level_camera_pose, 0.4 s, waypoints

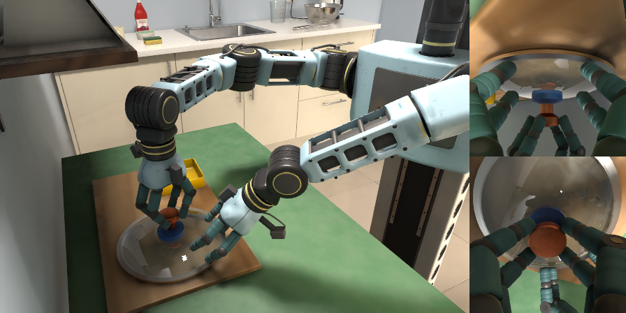R -140 423 544, 0 100 1, 68 0 73, 24, tips 18 -20 131, 19 20 131, -19 20 131, -19 -21 131. L -59 464 522, -63 76 17, -25 0 -97, 64, tips 18 41 131, 19 -40 131, -19 -42 131, -19 41 131. Base. Camera 512, -1 48 88, 100 2 0
R465606386500600501568500573024t500500500i500500500m500500500r500500500 L485616380437576517475500403064t500500500i500500500m500500500r500500500 B500500500

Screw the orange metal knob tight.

R465606386500600501594500535003t500518492i500473487m500472487r500528488 L485618380438576516474500403068t500501500i500499501
